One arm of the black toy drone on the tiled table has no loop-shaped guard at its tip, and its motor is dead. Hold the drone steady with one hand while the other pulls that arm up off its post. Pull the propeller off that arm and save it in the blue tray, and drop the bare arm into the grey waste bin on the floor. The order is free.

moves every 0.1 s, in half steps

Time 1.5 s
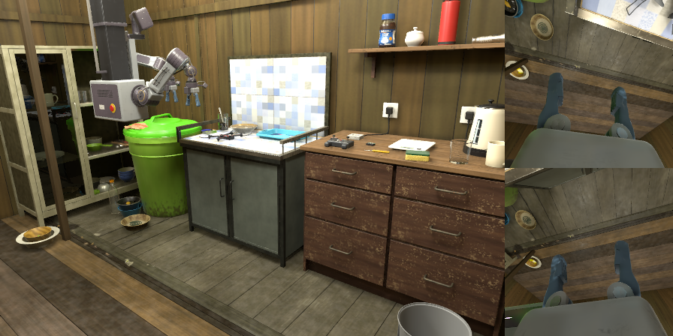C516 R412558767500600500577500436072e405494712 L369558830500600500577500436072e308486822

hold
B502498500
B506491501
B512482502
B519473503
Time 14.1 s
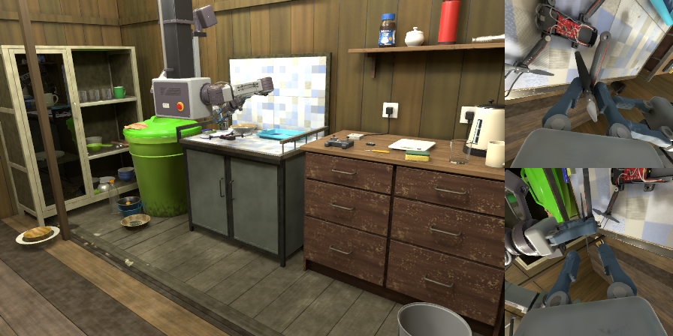C516 R445582823435558549548581466028e513531747 L442592833546582466565443450014e370508851

hold
hold
hold
R493506506495504503500
R485512512489510507500
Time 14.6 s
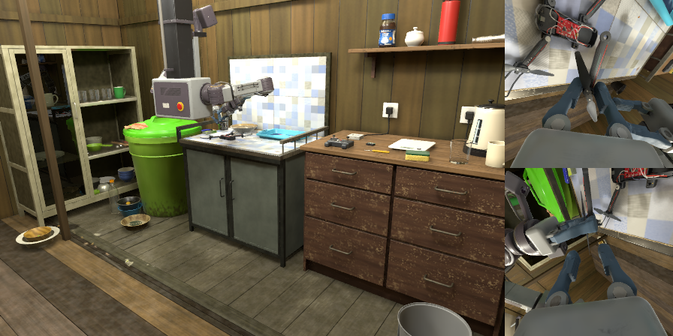C516 R444582823435557549544582464028e513531747 L443592833546582466565443450014e370508851

R476518519486512510500
R474520519486512510500
R476520519489510507500
R477518516493506506500
R477518514
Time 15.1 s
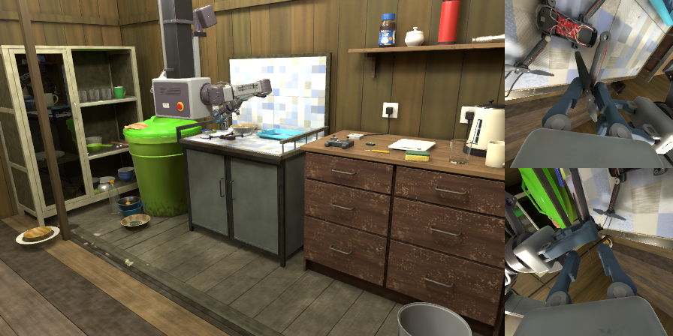C516 R439586827435557549536581454028e510534754 L443592833546582466565443450014e370508851

R481516513
R486512510
hold
hold
hold
R500500500500500500472
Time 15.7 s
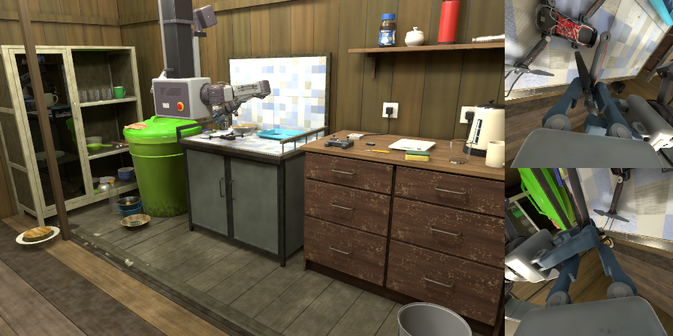C516 R436588828434557550536581454028e509535757 L443592833546582466565443450014e370508851

hold
hold
hold
hold
hold
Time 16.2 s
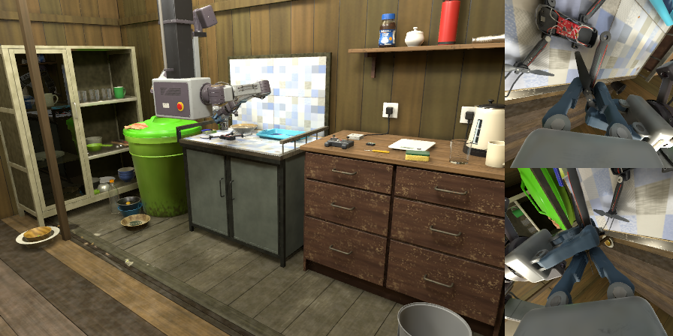C516 R436587829434557549536581454001e509535757 L442592833546582466565443450014e370508851

hold
hold
hold
hold
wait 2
R499494502 L499502498497494505500
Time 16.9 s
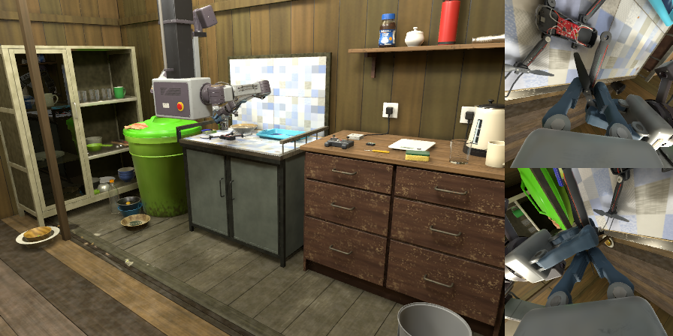C516 R436588828434557549536581454000e509535757 L443592833546582466565443450014e370508851

R495490505 L499502498492486508500
R494484510 L500502500489480513500
R493480512 L500502500488476516500
R491478513 L500504500490476515500
R489478511 L501506498493480512500
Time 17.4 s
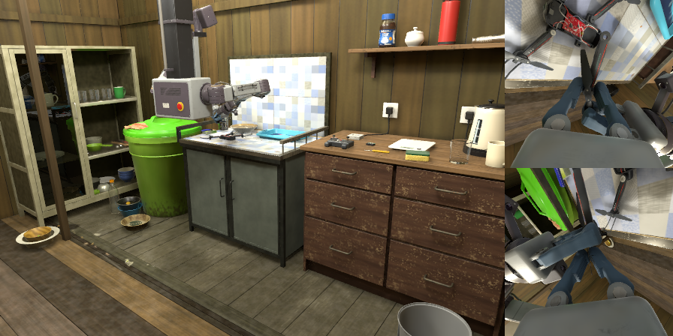C516 R436586830435558549536580453000e508534758 L442592833544583466575445464014e370507851

L501508496496486507500
R491484506
hold
hold
hold
hold
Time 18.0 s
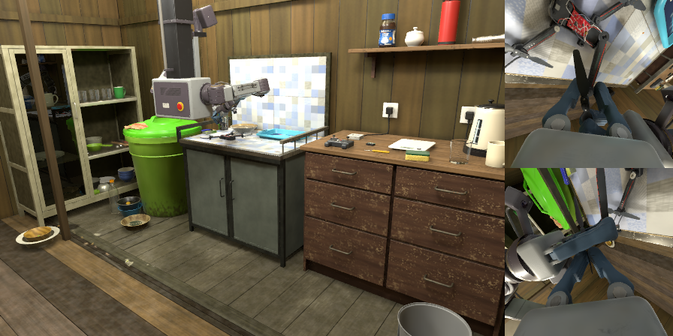C516 R435583831434557550536581454000e508533759 L442593833543584467579447469014e371508851

R497494480 L504504515
R492488463 L506510531
R490482447 L510516543
R489482445 L511516547
R498482445499502498500 L507512550
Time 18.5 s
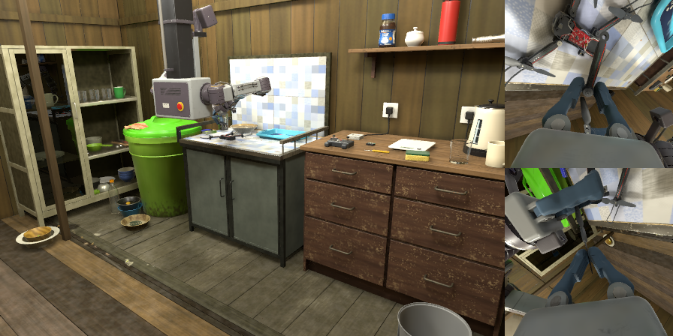C516 R433581824435557550536581454000e510531755 L444595839543584467579447469014e372510852

R512486451499504498500e517494456 L501506549
R545494473499510496500e521496447 L485488545
R579506495498514494500e521504440 L468468542
R609514514499518490500 L453450540502500501500
R624518523499522490500 L442446532504502507500
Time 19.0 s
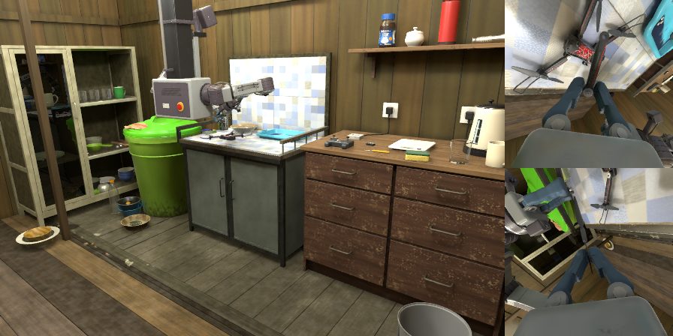C516 R444580819440559554535580451000e514531744 L440591848543584467579447469014e367509852

R633520524499524490500 L431452514512508513500
R635520524499524490500 L422462496518512522500
R637520523499524488500 L416472481524514529500
R637520525499524488500 L416480473527516532500
R637520525499524488500 L417482470529516531500
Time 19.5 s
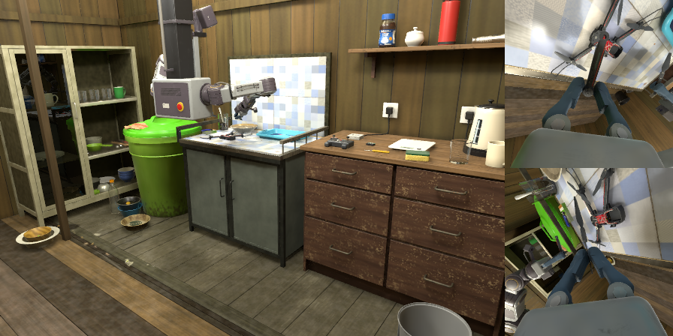C516 R469584823453563562533578446000e515531734 L426583849532592475582460459014e360497844

R637520525499524488500 L419482470529516531500
R637520523499526488500 L419482470530516533500
R637520523499526488500 L422484471527516532500
R637520523499526488500 L431486475524514529500
R637520523499524488500e500510515 L443488480519512524500
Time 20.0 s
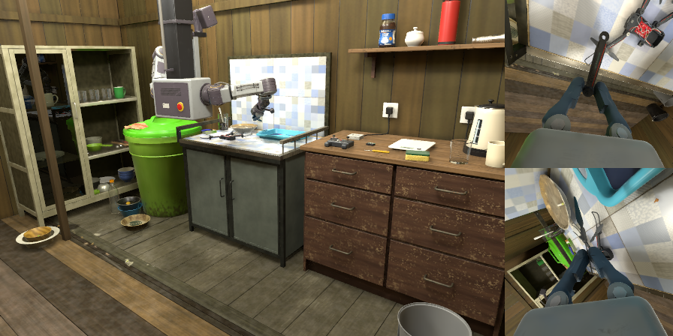C516 R501588828471567569528574439000e516531733 L408580842507600494582491443014e358486832

R637518523501524487500e499516521 L463492487512508515500
R637520523501524487500
R635522524501524489500 L493498498
R630530523499524490500
R607550519499520490500
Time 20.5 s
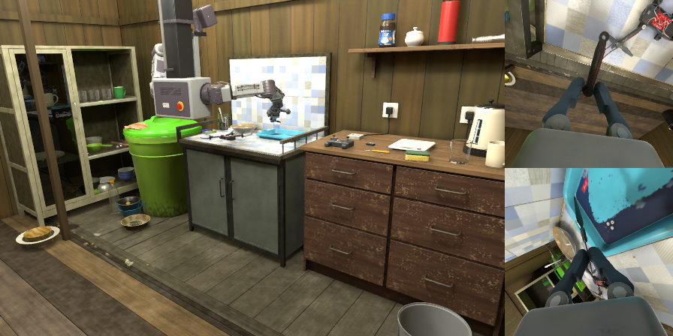C516 R529593832488568572523572435000e515535739 L403578841500600500580500440014e359483828

R578572514500516492500
R544590509
R520594505
R507582502
R502566499
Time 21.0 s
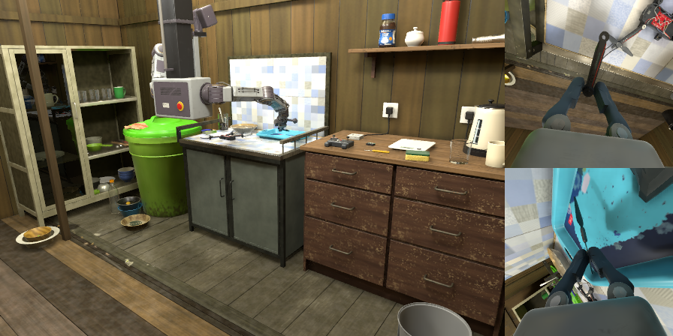C516 R540609834495569572521572433000e513544747 L403578841500600500580500440014e359483828

R498550501
R498542501
R498528501
hold
hold
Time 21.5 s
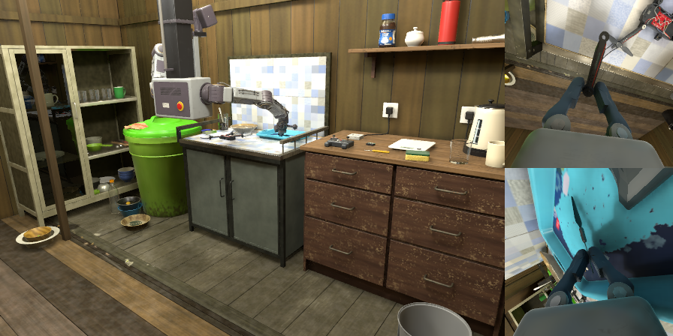C516 R539617834495569572521572433000e512550749 L403578841500600500580500440014e359483828

hold
hold
R500500500500500500510
hold
hold
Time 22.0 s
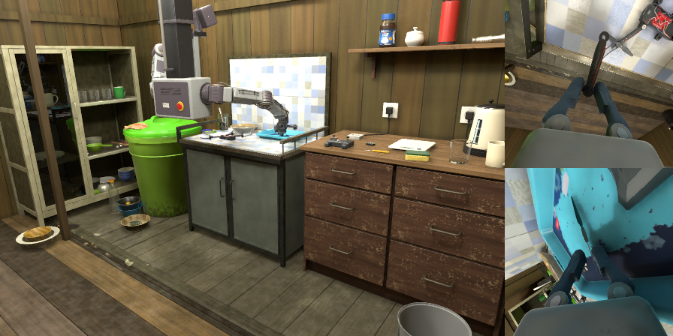C516 R539617834495569573521572434014e512550749 L403578841500600500580500440014e359483828

hold
hold
hold
R500492494
R501476481
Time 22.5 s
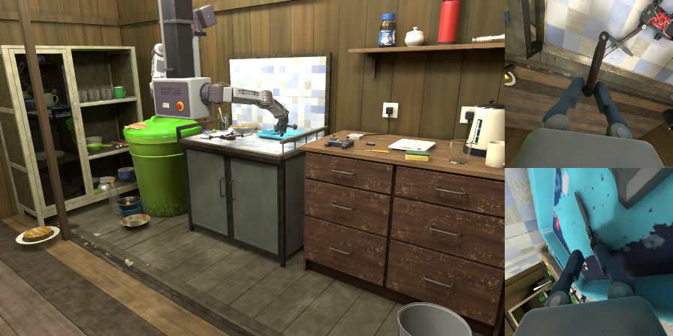C516 R539617834495569572521572433016e512549749 L403578841500600500580500440014e359483828

R504458468500500500514
R504442462
R501426458498500501500
R498410453498498501500
R483406445491494498500
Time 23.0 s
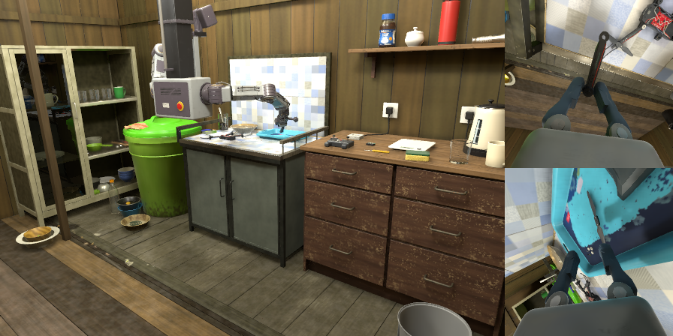C516 R540602825496569572521571433030e516540738 L403578841500600500580500440014e359483828

R461414434484486494500e504438429
R438432430475478490500e498444440
R423454430470472487500e495452452
R416466434467468486500e494456469
R414474434465468485500
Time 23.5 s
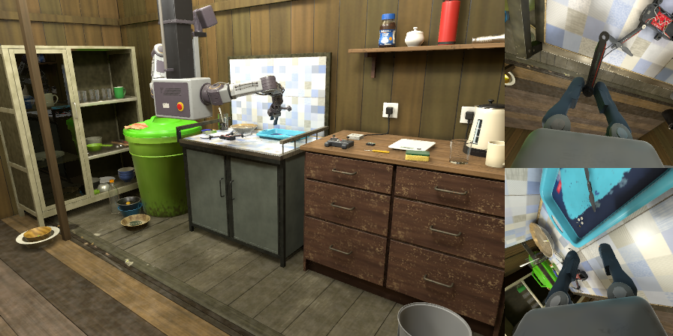C516 R526590811491581557538556426030e515528725 L403578841500600500580500440014e358483828

R413476432463468485500
R413478432463468485500
R415476432463468485500
R415476432463470485500
R415476432463470485500
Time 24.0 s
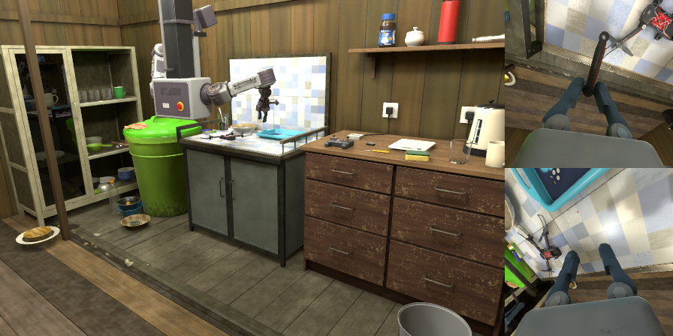C516 R508585797491594533559532426030e513520723 L403578841500600500580500440014e358483828

R415476432463470485500
R415476432463468485500
R418474433465468485500
R425476437467472486500e469442531
R435480445470476489500e469444529
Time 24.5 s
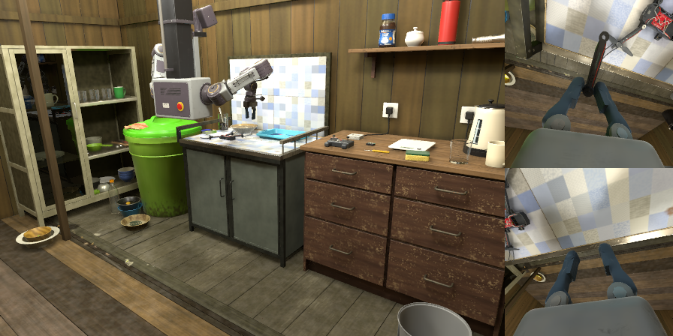C516 R490580784497600508577507436030e509509728 L403578841500600500580500440014e359483828

R454486459477482492500e471454524
hold
R489498490
hold
hold
hold
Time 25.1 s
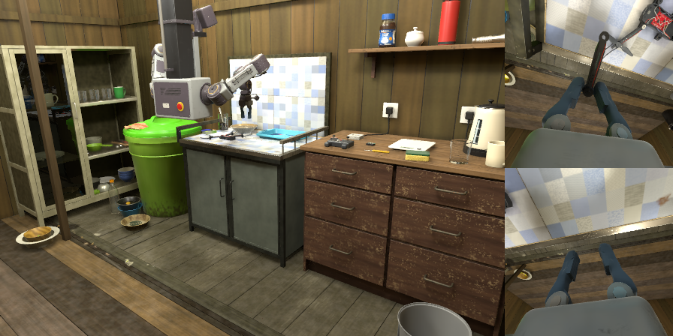C516 R486579780500600500580500441030e506503731 L403578841500600500580500440014e358483828

B500500499
B499494493
B498482480
B497467466
B496455453
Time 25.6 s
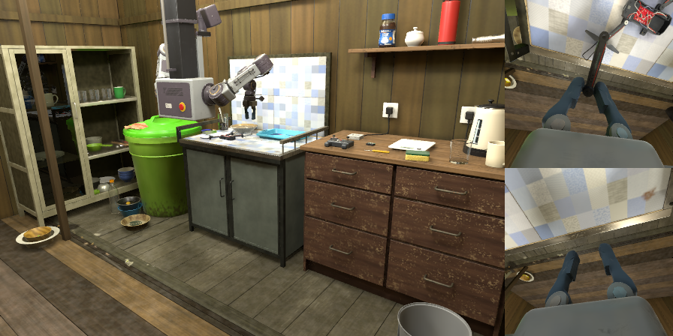C516 R494579767500600500576500435030e509503720 L416578834500600500576500435014e368483826

B495446443
B493440436
B493437432
B493437432
B493440435
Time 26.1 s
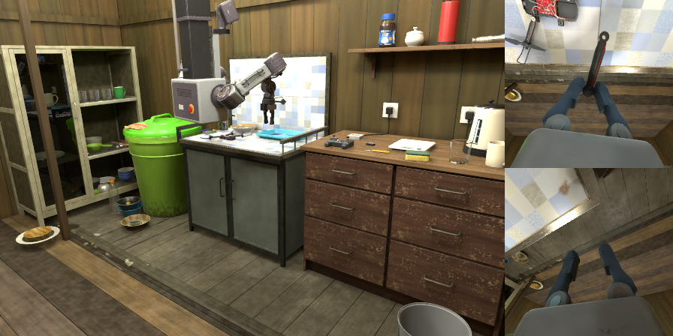C516 R518579720500600500558500419030e521503673 L458578804500600500558500418014e408483808

B493446442
B495455452
B497467464
B498480477
R497500505 B500491490
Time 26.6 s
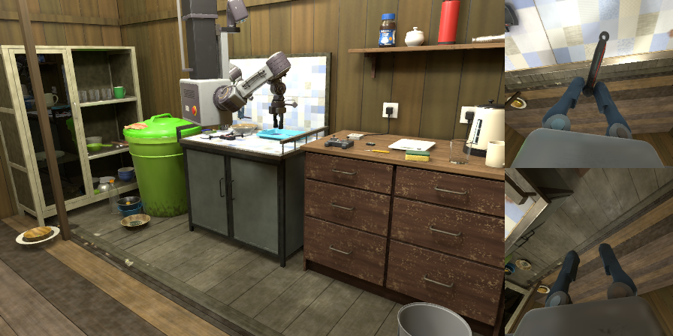C516 R525579690500600500546500411030e521503639 L478578782500600500546500411014e432483791

B503492491
B508483480
B512469464
B516457451
B519448441
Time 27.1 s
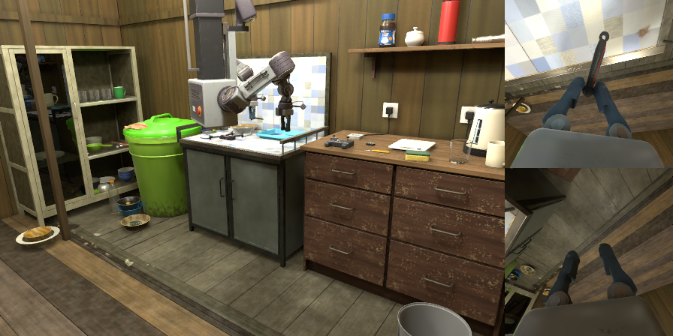C516 R533579674500600500537500407030e524503622 L494578770500600500537500407014e450483782

B521442435
B522439432
B521440432
B520444436
B518451444
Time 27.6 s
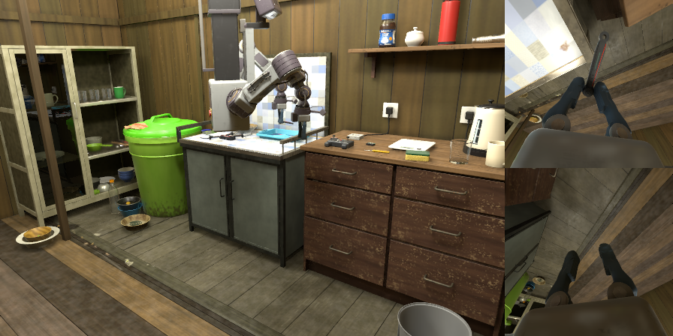C516 R546578623500600500512500401030e524503579 L534578725500600500511500401014e491483752

B515459454
B511470466
B506483480
B503493491
B507494489
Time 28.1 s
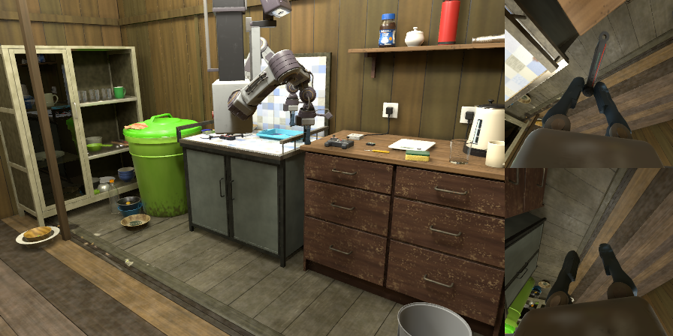C516 R547579605500600500502500400030e520503560 L545578708500600500502500400014e507483736

B516487477
B526476463
B535467451
B541460442
B544457436
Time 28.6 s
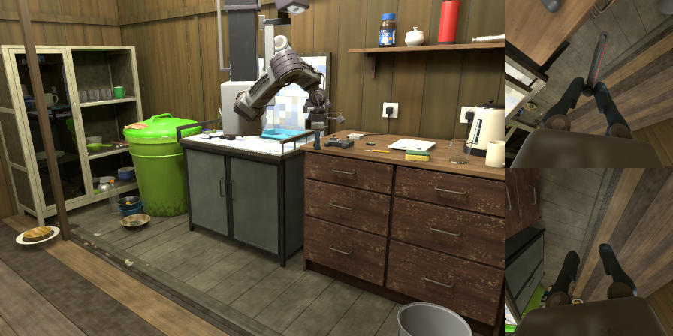C516 R553579582500600500488500401030e520503541 L565578684500600500488500401014e532483717

B545455433
B544456434
B542458438
B537463445
B531470455
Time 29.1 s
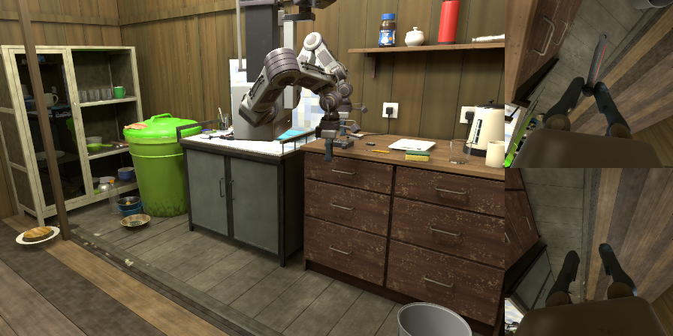C516 R555578539500600500464500407030e514503509 L593578634500600500463500407014e566483678

B522479467
B513488480
B506496491
B509498490
B521494478
